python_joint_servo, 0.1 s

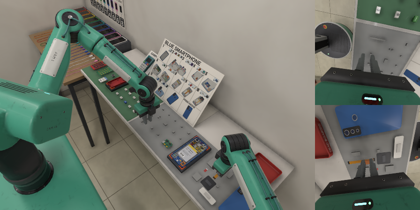R joints 81 40 -85 102 81 -89 151, 593 -171 45, 5 1 -100, -100 -2 -5, 14. L joints -55 142 41 118 105 -57 -26, 503 219 65, -1 0 -100, 100 2 -1, 17. Torso joints 604. Base. Camera 138 -329 839, 43 55 -71, 80 -61 1
right.servo_j([1.411, 0.696, -1.478, 1.780, 1.409, -1.549, 2.627])
right.gripper.move(0.014)
left.servo_j([-0.957, 2.471, 0.719, 2.058, 1.839, -0.997, -0.453])
left.gripper.move(0.017)
torso.move(0.604)
base.move(0.000, 0.000, 0.000)

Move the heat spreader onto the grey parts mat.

right.servo_j([1.380, 0.729, -1.487, 1.789, 1.384, -1.525, 2.615])
right.gripper.move(0.012)
